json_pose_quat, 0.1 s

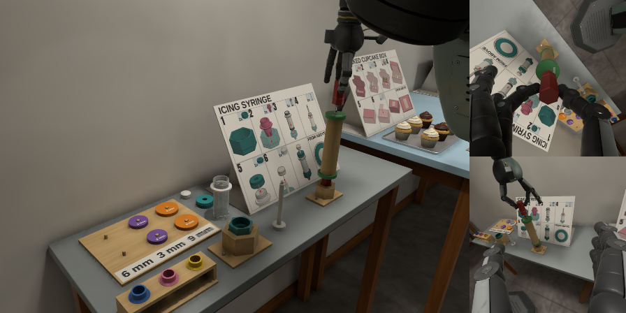R 451 -360 370, 65 70 -30, 71 -70 -10, 126, tips 0 -75 145, 23 74 147, 0 74 147, -23 74 147. L 565 -78 328, 0 1 -100, -89 45 1, 20, tips 0 21 144, 23 -78 145, 0 -17 145, -23 -78 145. Base. Camera -199 514 545, 85 -34 -41, -37 -93 2
{"right": {"position": [0.451, -0.360, 0.370], "rotation": [0.266, -0.754, -0.282, -0.530], "gripper": 0.126, "thumb": [0.000, -0.075, 0.145], "index": [0.023, 0.074, 0.147], "middle": [0.000, 0.074, 0.147], "ring": [-0.023, 0.074, 0.147]}, "left": {"position": [0.565, -0.078, 0.328], "rotation": [0.002, -0.526, 0.851, 0.007], "gripper": 0.020, "thumb": [0.000, 0.021, 0.144], "index": [0.023, -0.078, 0.145], "middle": [0.000, -0.017, 0.145], "ring": [-0.023, -0.078, 0.145]}, "base": [0.000, 0.000, 0.000]}

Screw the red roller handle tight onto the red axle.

{"right": {"position": [0.450, -0.359, 0.370], "rotation": [0.265, -0.754, -0.283, -0.530]}, "left": {"position": [0.566, -0.077, 0.317], "rotation": [0.003, -0.526, 0.851, 0.006], "gripper": 0.005, "thumb": [0.000, 0.008, 0.140], "middle": [0.000, 0.003, 0.137]}}
